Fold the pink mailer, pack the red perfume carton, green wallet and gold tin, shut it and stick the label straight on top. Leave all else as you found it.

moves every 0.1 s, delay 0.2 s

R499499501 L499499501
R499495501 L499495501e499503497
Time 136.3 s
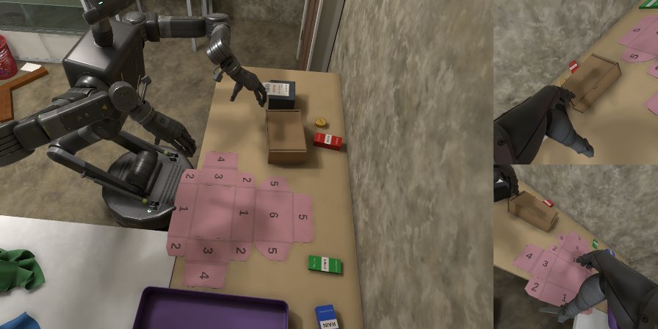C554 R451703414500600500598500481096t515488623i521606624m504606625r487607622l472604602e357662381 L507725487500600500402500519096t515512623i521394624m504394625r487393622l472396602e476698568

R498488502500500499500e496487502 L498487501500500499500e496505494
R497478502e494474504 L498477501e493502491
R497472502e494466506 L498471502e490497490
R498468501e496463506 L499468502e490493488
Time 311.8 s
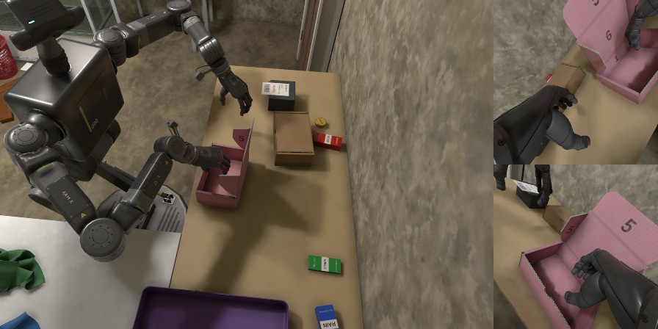C554 R477733416509599510596489526037t515520625i521572625m504572626r488573622l473574609e418697332 L496725481495600502416495553071t515497624i521411625m504409625r488410622l473409609e440683560

R466491458495505504500 L533502547498516497500t500502500i500498500
R474492444498503504500 L522500531499511498500
R479494437499502503500
R481495434499502503500e435483461 L500498500501502499500t500501500
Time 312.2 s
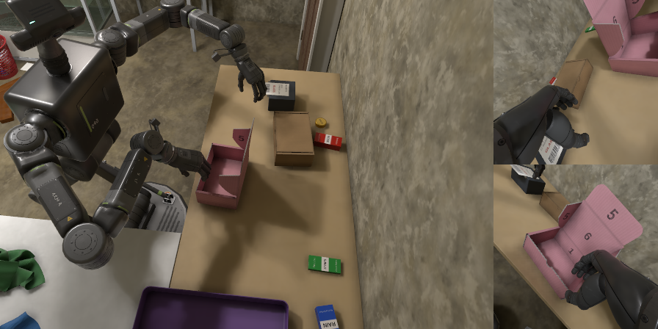C554 R462729404503600500598497518035t515522624i521572625m504572626r488573622l473574609e413691325 L510727500499600499429500570066t515493624i521413625m504412625r488411622l473411609e433682565

R482495439500502502500
R488495459 L498500500
R494498484
hold
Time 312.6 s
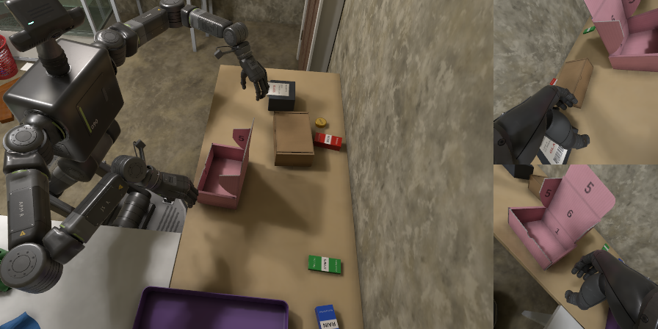C554 R455726379500600500599500515035t515522624i521572625m504572626r488573622l473574609e388685311 L511726501500600500431500572068t515495624i521412625m504412625r487411622l473411609e433682565

hold
hold
hold
hold
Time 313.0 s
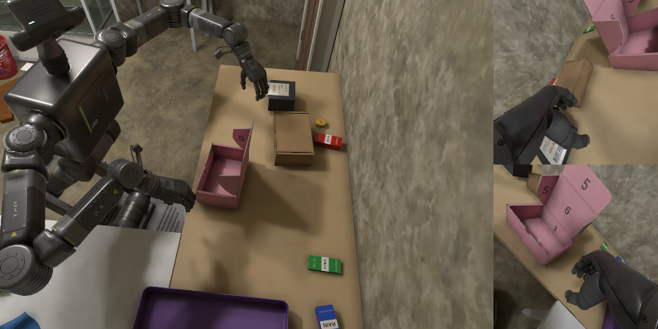C554 R454726378500600500599500516035t515522624i521572625m504572626r488573622l473574609e383684309 L511727502500600500431500572068t515495624i521412625m504412625r487411622l473411609e433682565

L498498499
L498498499
hold
hold
hold
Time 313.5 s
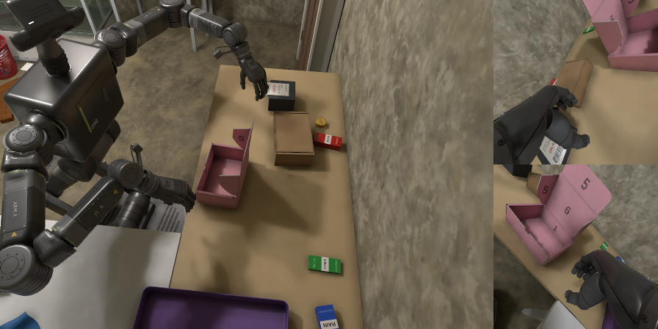C554 R454726378500600500599500515035t515522624i521572625m504572626r488573622l473574609e383684309 L510726501500600500431500573068t515495624i521412625m504412625r487411622l473411609e433682565

R499495500e500504502 L499494499e500500499
R499486500e499505504 L499486499e499499498
R499478499e498502506 L499477499e499495497
R499473499e499499507 L499473500e499494496
R499474499499500500500e500499507 L499474500e500494495
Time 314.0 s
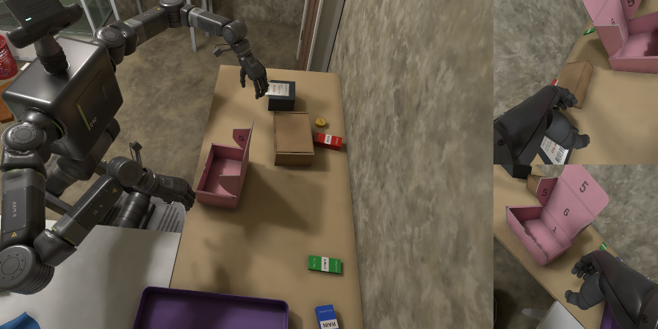C554 R454723378500600500599500515035t515522624i521572625m504572626r488573622l473574609e383685310 L510723501500600500431500572068t515495624i521412625m504412625r487411622l473411609e433682565

R500479500e500499508 L500479500e500496495
R500487500e498502507 L500487499e500499494
R500496500e498507505 L500496499e500504496
Le500505498
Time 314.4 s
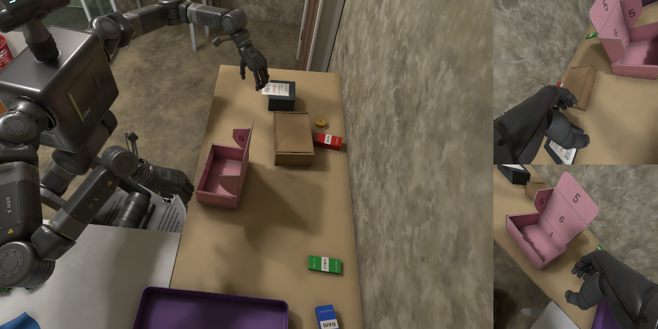C554 R454713378500600499599500515035t515522624i521572625m504572626r488573622l473574609e383684313 L510713501500600500431500572068t515495624i521412625m504412625r487411622l473411609e433679563

hold
hold
hold
hold
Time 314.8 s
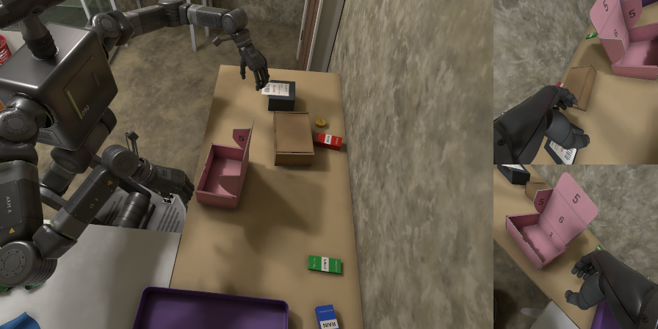C554 R454713377500600499599500515035t515522624i521572625m504572626r488573622l473574609e383686314 L510713501500600500431500572068t515495624i521412625m504412625r487411622l473411609e433680562

B501503494
B502508483
B503515469
B505522456
B507527445
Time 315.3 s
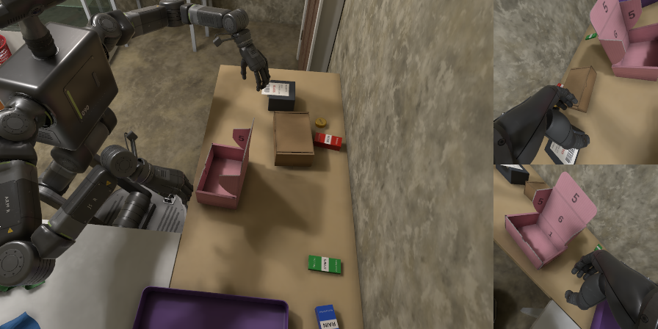C554 R453713377500600499599500514035t515522624i521572625m504572626r488573622l473574609e381686315 L512713499500600500432500574068t515495624i521412625m504412625r487411622l473411609e436680562

R501499502 B509531436
B510535428
B511538423
B511538421
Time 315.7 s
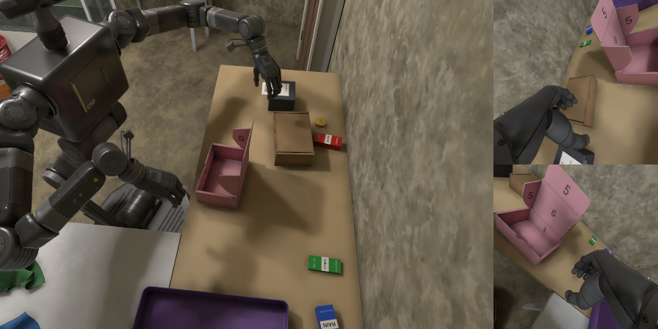C554 R449713375500600499600500501035t515522624i521572625m504572626r488573622l473574609e367686324 L522713489500600500442500582068t515495624i521412625m504412625r487411622l473411609e458680560

B511538422
B510537423
B510535427
B509531435
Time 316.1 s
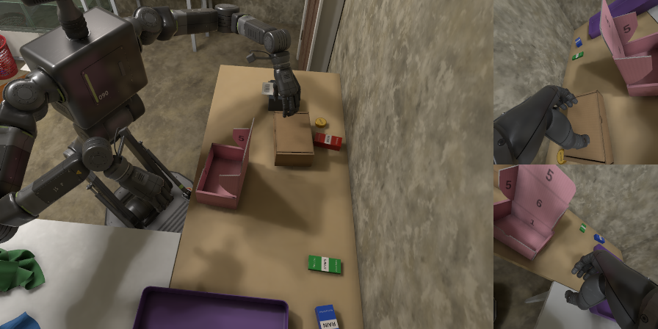C554 R441713373500600499598500479035t515522624i521572625m504572626r488573622l473574609e349686341 L537713468500600500461500592068t515495624i521412625m504412625r487411622l473411609e490680551

B507527444
B505522455
B504516467
B502509481
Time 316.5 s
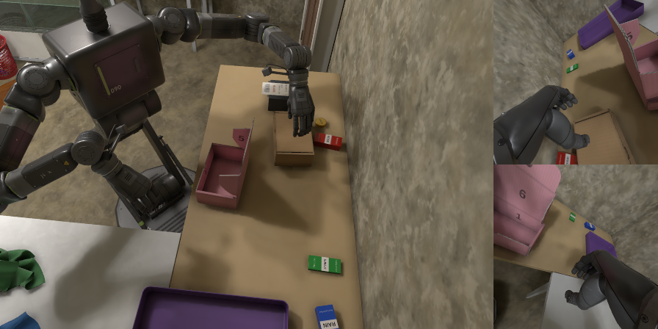C554 R433713372500600499592500460035t515522624i521572625m504572626r488573622l473574609e337686359 L547713446500600500481500598068t515495624i521412625m504412625r487411622l473411609e516680538

hold
hold
hold
hold
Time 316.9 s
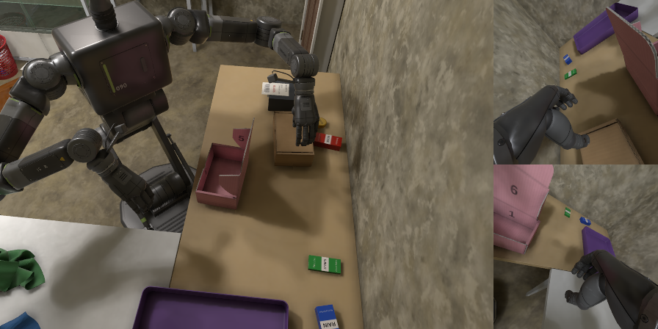C554 R429713372499600499588500452035t515522624i521572625m504572626r488573622l473574609e333686366 L549713436499600500489500599068t515495624i521412625m504412625r487411622l473411609e524680532

hold
hold
hold
hold
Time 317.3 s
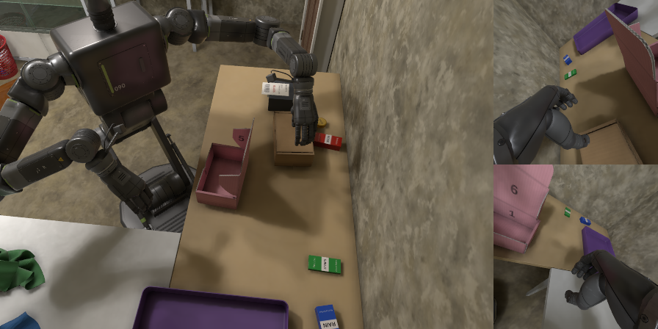C554 R429713372500600499588500452035t515522624i521572625m504572626r488573622l473574609e333686365 L548713437500600500489500599068t515495624i521412625m504412625r487411622l473411609e524680532

L516507514500505498500
L534516527500510496500
L546521537499513494500
L546521537499514494500
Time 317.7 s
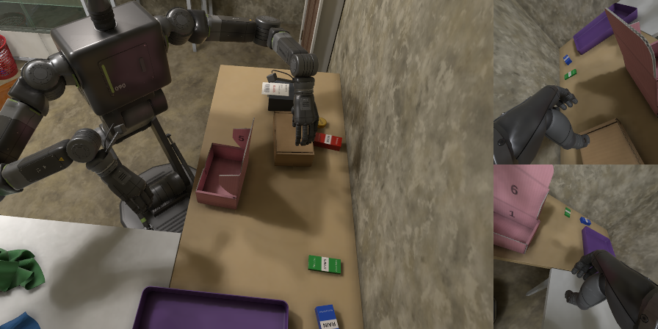C554 R429713372500600499588500452035t515522624i521572625m504572626r488573622l473574609e334686365 L550714438501600500491500600068t515495624i521412625m504412625r488411622l473411609e524680533

L545521536499514494500
L544522535500514494500
L543522534500513494500
L541524533500512494500
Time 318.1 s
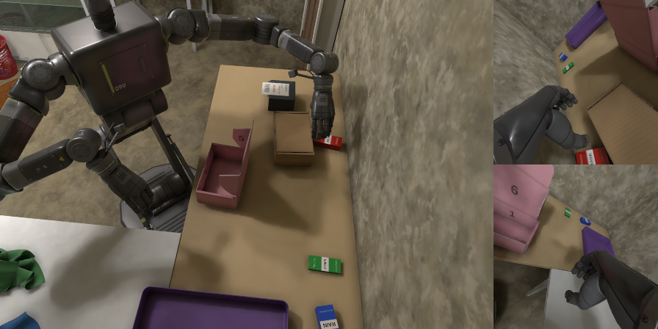C554 R429713373500600499588500452035t515522624i521572625m504572626r488573622l473574609e334686365 L569723452508600498510501600068t515495624i521412625m504412625r488411622l473411609e522681536

L529534524500509496500
L516542513500506497500
L505532504
L501513501
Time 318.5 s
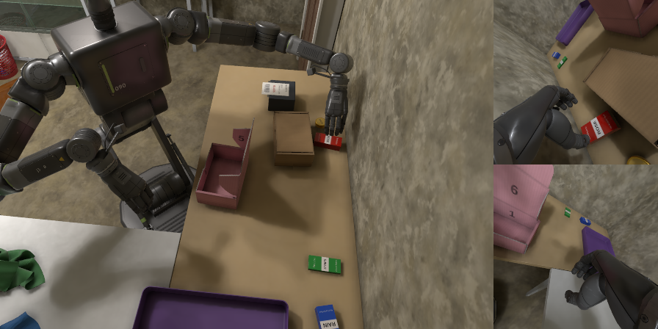C554 R429713372499600499588500452035t515522624i521572625m504572626r488573622l473574609e334686365 L586733464514599495525501597068t515495624i521412625m504412625r487411622l473411609e523685529

L499499500
hold
hold
L499512500500499500500
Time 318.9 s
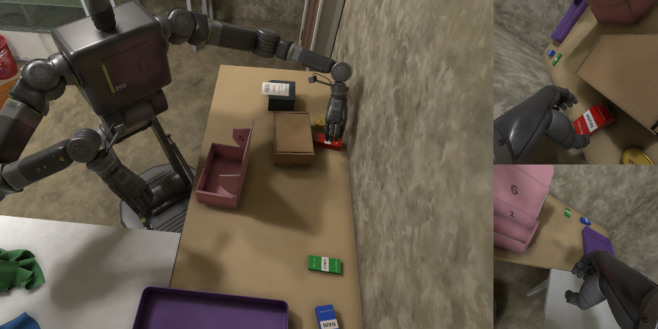C554 R429713372499600499588500452035t515522624i521572625m504572626r488573622l473574609e333686365 L587742466515599495528500596068t515495624i521412625m504412625r487411622l473411609e523688526

L499525500
L499530500500499500500
L499525500
L499520500
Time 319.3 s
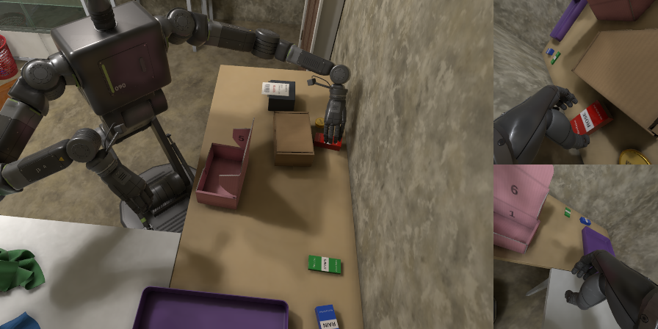C554 R429713372499600499588500452035t515522624i521572625m504572626r488573622l473574609e334686365 L587747466515599495527500596068t515495624i521412625m504412625r488411622l473411609e523690525

L499517500
L499510500
L499503500
hold
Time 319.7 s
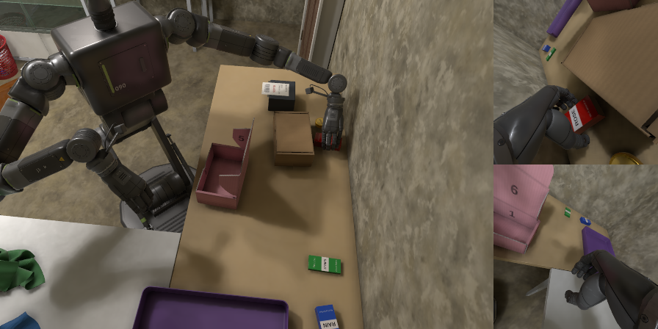C554 R429713372499600499588500452035t515522624i521572625m504572626r488573622l473574609e334686365 L587756466515599495526500596068t515495624i521412625m504412625r488411622l473411609e522694522

hold
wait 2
Lt500495500i500506500m500506500r500506500l500503500
Lt500489500i500511500m500511500r500511500l500509500
Lt500488500i500512500m500512500r500512500l499508499
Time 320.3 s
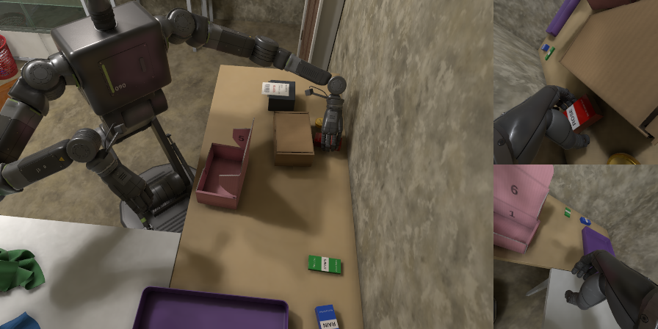C554 R429713372499600499588500452035t515522624i521572625m504572626r488573622l473574609e334686365 L587757466515599496526500596067t515495624i521412625m504412625r488411622l473412609e522694522

Lt500489500i500512500m500512500r500512500l499505498
Lt500491500i500505500m500505500r500505500l499506499
Lt500500499i500500499m500499500r500501500l500505500
Lt500494499i500501499m500499499r500501500
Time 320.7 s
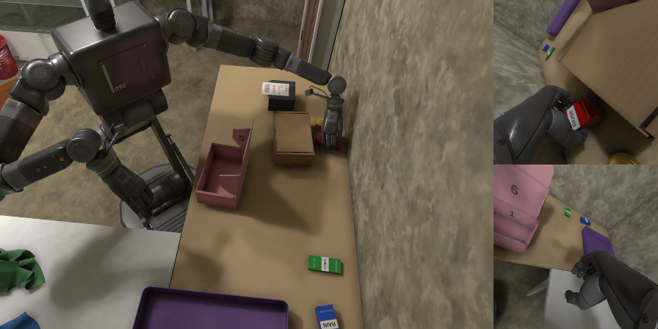C554 R429713372499600499588500452035t515522624i521572625m504572626r488573622l473574609e334686365 L587757466515599496526500596044t515485625i521425626m504425626r487425622l472422609e522694522

Lt500490498i500504499m500501499r500501500
L499494500t500489499i500505500m500503500e501495504
L499486500t500489499i500507500m500504500l500501500
L499473500m500505499r500502499l500502500
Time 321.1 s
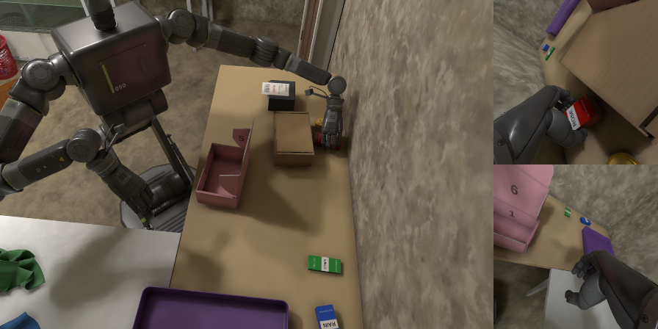C554 R429713372499600499588500452035t515522624i521572625m504572626r488573622l473574609e334686365 L587757466515599496526500596045t515484624i521424625m504424625r487424622l472426609e522694522

L499460500t500489498i500508499
L499450500500499500500t500488498i500507499
L498445500r500501500
L491454497500494500500
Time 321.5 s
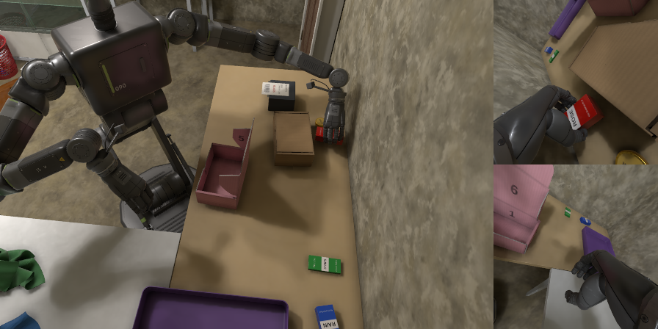C554 R429713372499600499588500452035t515522624i521572625m504572626r488573622l473574609e334686365 L587746466515599496526500596043t515484624i521425626m504425625r487425621l472428609e523690526

L478468491501484500500
L464484485501476500500
L457491482500472500500
L455494481499471500500
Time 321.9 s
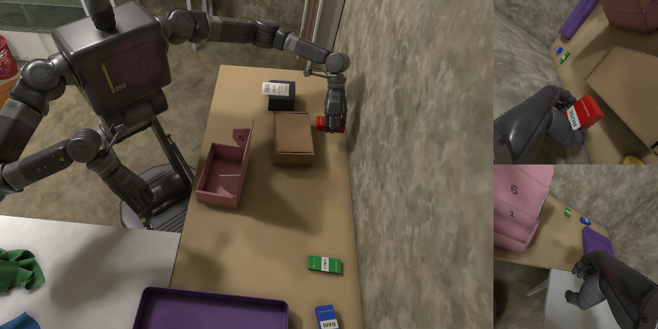C554 R429713372499600499588500452035t515522624i521572625m504572626r488573622l473574609e334686365 L582731464516599499512499599043t515483624i521425626m504425625r487425622l472428609e522683535

L455495480499471500500
L456496480499472501500
L456495479499471501500
L458495480499470501500e503508492
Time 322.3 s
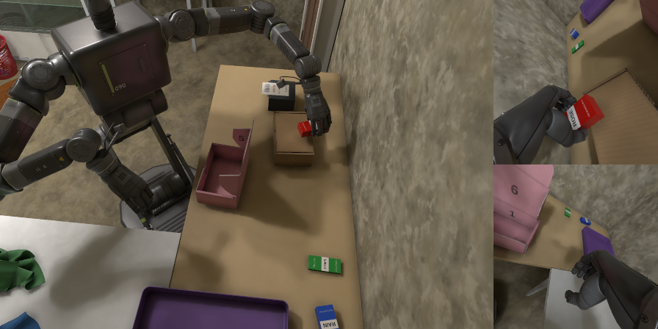C554 R429713372499600499588500452035t515522624i521572625m504572626r488573622l473574609e334686365 L565729457516599505474499597043t515483624i521425626m504425625r487425622l472428609e519675547

L472495486499479500500
L488496494499490500500
hold
Lt499488498l500501500
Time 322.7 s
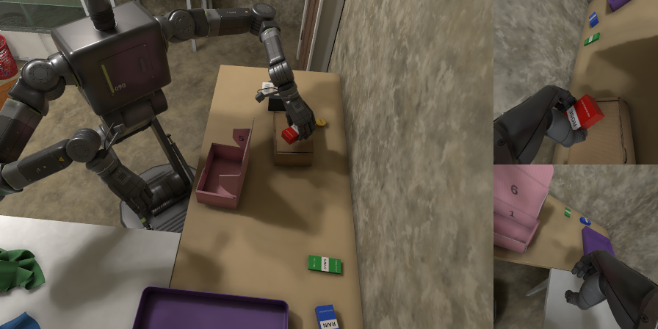C554 R429713372500600499588500452035t515522624i521572625m504572626r488573622l473574609e334686365 L552728451513599509445500583043t515483624i521425626m504425625r487425622l472428609e519677545

hold
hold
hold
L500499500
hold
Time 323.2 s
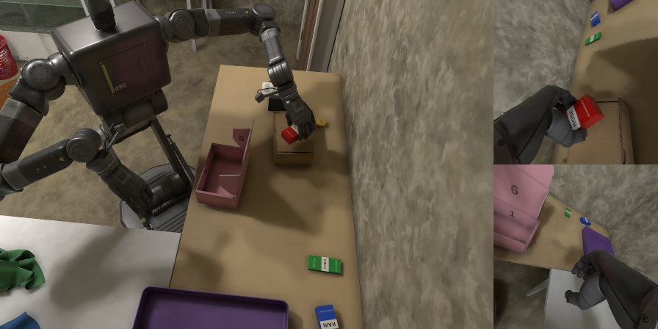C554 R429713372499600499588500452035t515522624i521572625m504572626r488573622l473574609e334686365 L551728451513599508444500583043t515483624i521425626m504425625r487425622l472428609e519677545

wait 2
B500499503
B499495511
B498488524
B496481539
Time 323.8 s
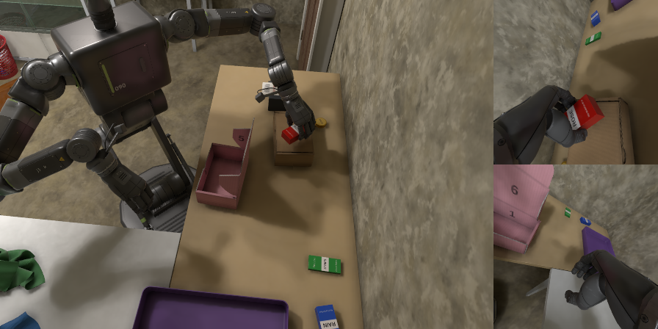C554 R429713372499600499588500453035t515522624i521572625m504572626r488573622l473574609e334686365 L552728452513599508443500583043t515483624i521425626m504425625r487425622l472428609e519677545

B495476551
B495471562
B495467569
B494465575
